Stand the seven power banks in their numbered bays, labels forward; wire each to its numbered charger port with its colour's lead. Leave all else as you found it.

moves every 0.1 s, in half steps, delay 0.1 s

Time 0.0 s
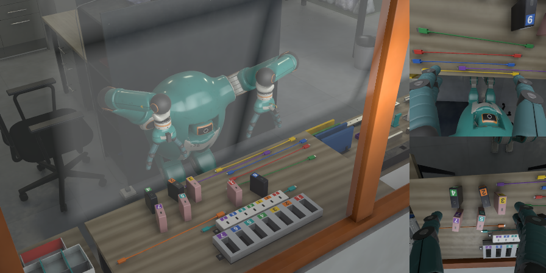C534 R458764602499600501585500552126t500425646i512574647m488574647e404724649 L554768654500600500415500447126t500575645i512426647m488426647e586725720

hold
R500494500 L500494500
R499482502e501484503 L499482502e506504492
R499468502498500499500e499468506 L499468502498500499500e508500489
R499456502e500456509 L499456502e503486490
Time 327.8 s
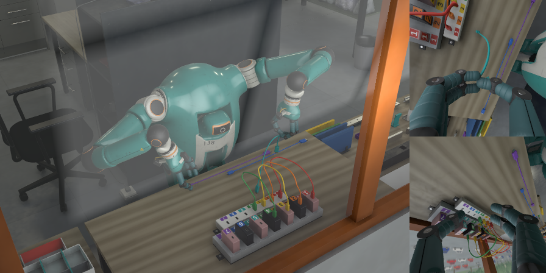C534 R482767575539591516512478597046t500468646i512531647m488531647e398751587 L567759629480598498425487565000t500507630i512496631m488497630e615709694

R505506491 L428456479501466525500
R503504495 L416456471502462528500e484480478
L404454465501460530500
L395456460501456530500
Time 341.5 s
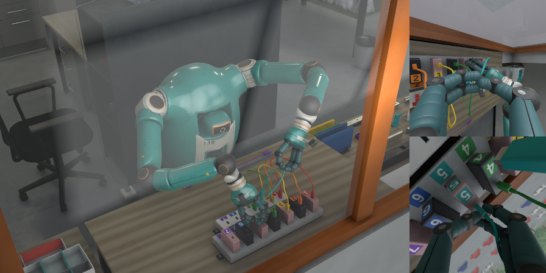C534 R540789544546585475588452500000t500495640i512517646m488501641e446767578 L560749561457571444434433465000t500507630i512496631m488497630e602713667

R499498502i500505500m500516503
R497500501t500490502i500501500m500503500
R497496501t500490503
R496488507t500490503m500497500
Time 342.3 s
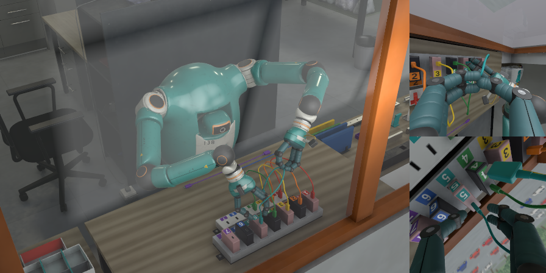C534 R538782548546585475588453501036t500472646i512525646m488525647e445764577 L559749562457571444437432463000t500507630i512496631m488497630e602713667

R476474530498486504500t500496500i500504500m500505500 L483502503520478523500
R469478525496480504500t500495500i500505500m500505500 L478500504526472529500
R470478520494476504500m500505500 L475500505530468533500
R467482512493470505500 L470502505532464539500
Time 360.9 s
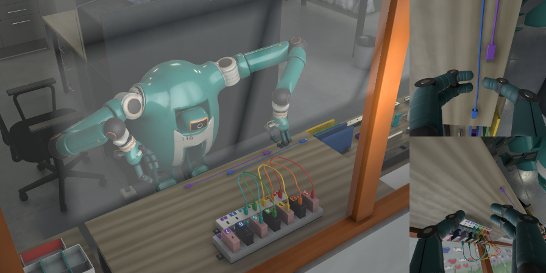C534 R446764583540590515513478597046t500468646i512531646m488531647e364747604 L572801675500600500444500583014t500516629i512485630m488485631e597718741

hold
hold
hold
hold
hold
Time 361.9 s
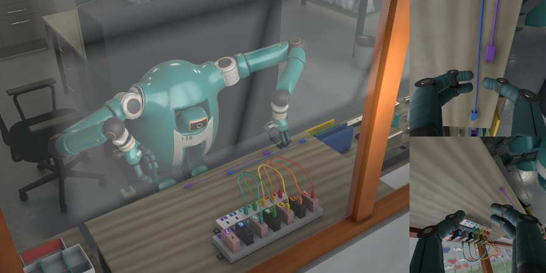C534 R446764583540590515513478597046t500468646i512531646m488531647e364747604 L572803675500600500444500583014t500516629i512485630m488485631e597719741

L501542498500498500500
L500538500
L500528500
L500518500
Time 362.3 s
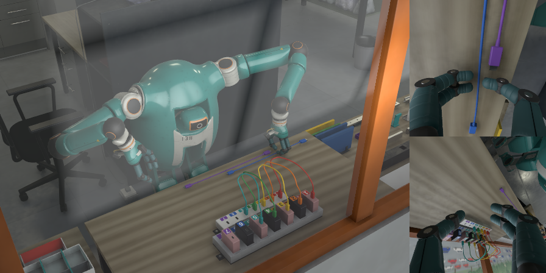C534 R446764583540590515513478597046t500468646i512531646m488531647e364747604 L572812675500600500443500582014t500516629i512485630m488485631e598722738

L500510500
L500510500
L500510500500500500500t500495501i500504501m500504501
Lt500496501
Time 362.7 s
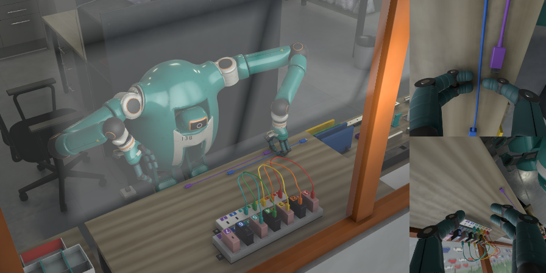C534 R446764583540590515513478597046t500468646i512531646m488531647e364747604 L572814675500600500443500582013t500516629i512485630m488485630e598723737

Lt500496501i500504501m500504501
Lt500497501i500504501m500504501
Li500504501m500504501
L500510504t500498501i500504501m500504501
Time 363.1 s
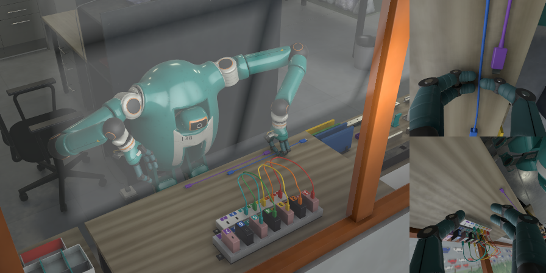C534 R446764583540590515513478597046t500468646i512531646m488531647e364747604 L572814675500600499443501582004t500511628i512490630m488490630e598723737

Lt500497501i500504501m500504501
Li500504501m500504501
Lt500497501i500504501m500504501
L500510504t500497501i500504501m500504501
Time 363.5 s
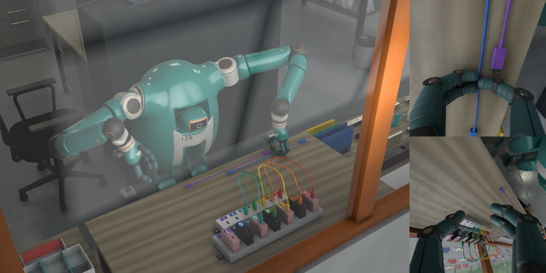C534 R446764583540590515513478597046t500468646i512531646m488531647e364747604 L572814675500600499443501582000t500509629i512494630m488494630e598723737

Lt500501501i500504501m500504501
Li500505500m500505500
Lt500499499i500501499m500501499
Lt500496498i500502498m500502498
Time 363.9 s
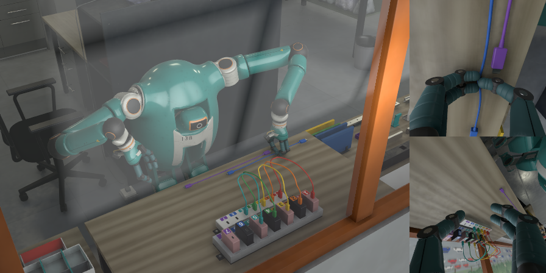C534 R446764583540590515513478597046t500468646i512531646m488531647e364747604 L572814675500600499443501582000t500509629i512496631m488496631e598723737

hold
hold
hold
L500508504t500496499i500503499m500503499
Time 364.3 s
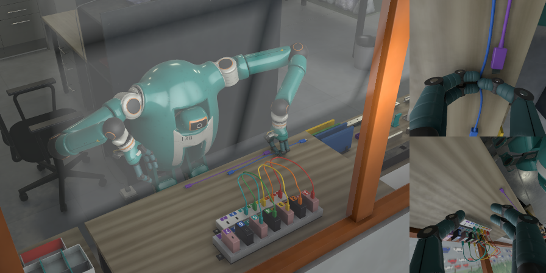C534 R446764583540590515513478597046t500468646i512531646m488531647e364747604 L572814675500600499443501582000t500509628i512495629m488496629e598723737

L500506504t500492496i500506497m500506497
L500500504t500488493i500510495m500509495
L500494504
L501484503
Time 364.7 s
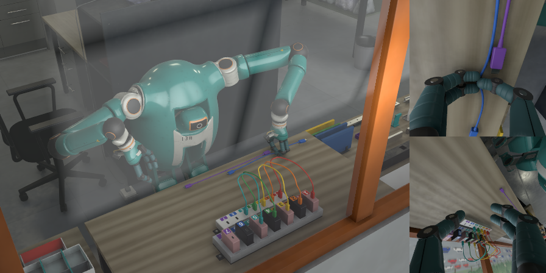C534 R446764583540590515513478597046t500468646i512531646m488531647e364747604 L572814675500600500443500582000t500507628i512496630m488496630e598723737

L500474500m500510495
L498460499t500489492
L500446500i500510494
L500434500t500488492
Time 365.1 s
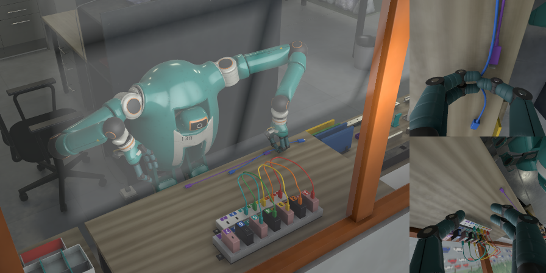C534 R446764583540590515513478597046t500468646i512531646m488531647e364747604 L572808675500600500443500582000t500507629i512496630m488497630e598721740

L500428500501498503500
L500424500500494504500
L500424500500494504500m500510494
R504502504 L500422500502492505500
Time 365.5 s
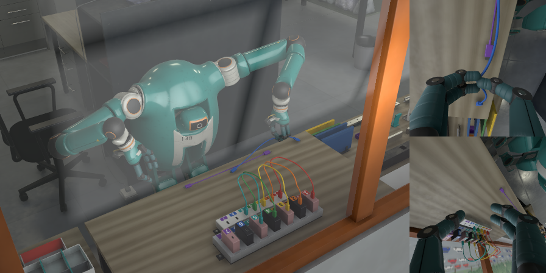C534 R446764583540590515513478597046t500468646i512531646m488531647e364747604 L572792675499600499441500581000t500507629i512497630m488497630e595716745

R510504507 L500422500503490508500
R518506513 L500426500502488510500
R523506521 L500434500500488509500
R528508525 L500440500501486512500e492484507
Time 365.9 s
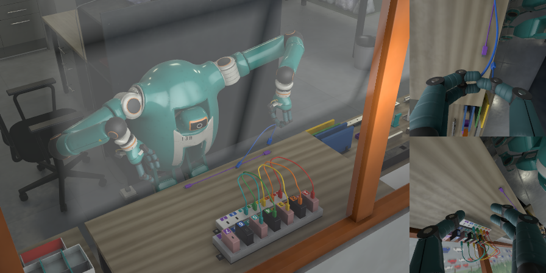C534 R449765585540590515513478597046t500468646i512531646m488531647e365747603 L572773675492600499435495576000t500507629i512496630m488497630e593712748

R531510527 L496446498502484514500
R531508527 L488450489500482513500
R529508526 L476454481502480514500
R530508524 L462454474502478514500
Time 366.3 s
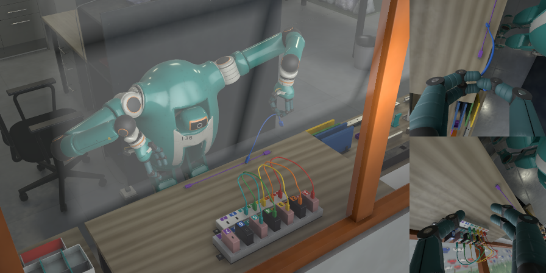C534 R455766591540591515513478597046t500468646i512531646m488531647e368747600 L570761674483598498426488567000t500507629i512497630m488497630e593709747

R527508522 L452458467501476516500
R519506516502500501500 L438462458500476518500
R512504511 L427464450501474521500
L413466441501472521500e499480439
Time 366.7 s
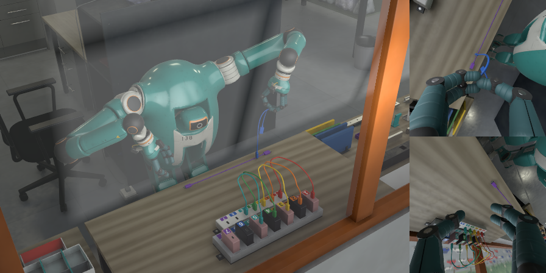C534 R460768596539591515513478597046t500468646i512531646m488531647e371748598 L560753667473596495419480554000t500507629i512497630m488497630e593707741

L402468433500470522500e498476432
L397468430500470522500e495476426
R500502500 L395472429502470523500e490476426
L393472428502468523500
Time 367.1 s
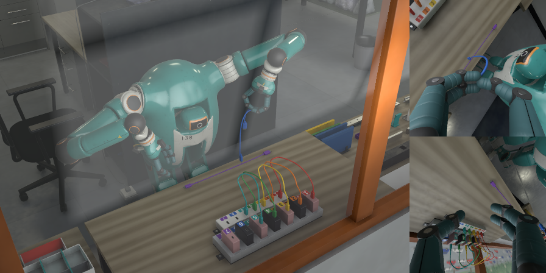C534 R461768596539591516513478597046t500468646i512531646m488531647e372748598 L539745653460591489413466535000t500507629i512497630m488497630e593703726

L393468428500468522500
L393470428499468524500
L397472430497470523500e467472432
L403474435498472521500e462468438
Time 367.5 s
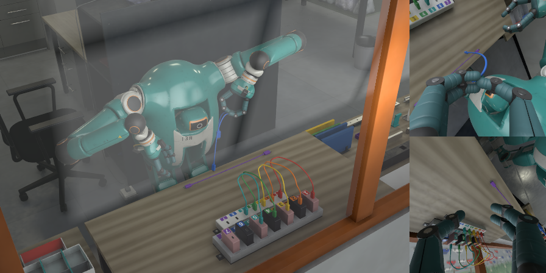C534 R461768596539591516513478597046t500468646i512531646m488531647e372748598 L515739636448583479414450514000t500507629i512497630m488497630e589698709

L412476440499472520500
L425480449499476515500
L437482457500482513500
L448484465498486513500
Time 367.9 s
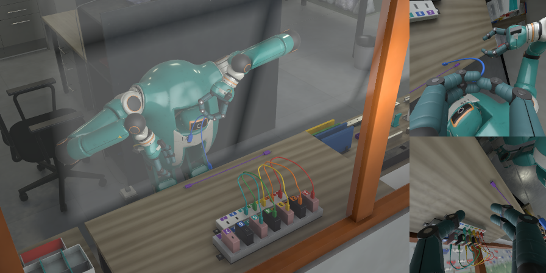C534 R461768596539591516513478597046t500468646i512531646m488531647e372748598 L495733623443576468421439497000t500507629i512497630m488497630e580691696

L462490474497488510500
L475492483499490506500
L486496488i500510494
L494498495499498502500
